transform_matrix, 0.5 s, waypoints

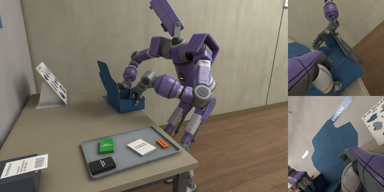R 404 -207 883, 17 97 -18, 93 -10 34, 96, tips 15 -27 114, 21 119 116, 4 120 117, -12 116 116. L 445 13 846, 20 -14 -97, 12 99 -12, 4, tips 15 -37 123, 23 -56 124, 6 -56 123, -11 -44 56. Base. Camera 1020 979 1230, -53 -80 -29, -83 56 -1
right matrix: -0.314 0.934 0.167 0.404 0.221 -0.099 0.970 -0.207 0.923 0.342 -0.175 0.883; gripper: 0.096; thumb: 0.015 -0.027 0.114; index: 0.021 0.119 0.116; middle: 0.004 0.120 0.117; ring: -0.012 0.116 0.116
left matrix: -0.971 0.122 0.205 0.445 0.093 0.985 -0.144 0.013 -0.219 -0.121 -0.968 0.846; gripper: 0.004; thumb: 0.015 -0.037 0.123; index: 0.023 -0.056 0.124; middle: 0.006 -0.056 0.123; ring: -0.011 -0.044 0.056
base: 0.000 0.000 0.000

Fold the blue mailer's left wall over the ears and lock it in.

right matrix: -0.312 0.935 0.169 0.405 0.220 -0.102 0.970 -0.207 0.924 0.339 -0.174 0.882; ring: -0.013 0.116 0.117
left matrix: -0.975 0.117 0.187 0.445 0.092 0.986 -0.136 0.014 -0.201 -0.116 -0.973 0.826; gripper: 0.000; thumb: 0.017 -0.052 0.118; index: 0.022 -0.053 0.123; middle: 0.006 -0.050 0.121; ring: -0.010 -0.043 0.056
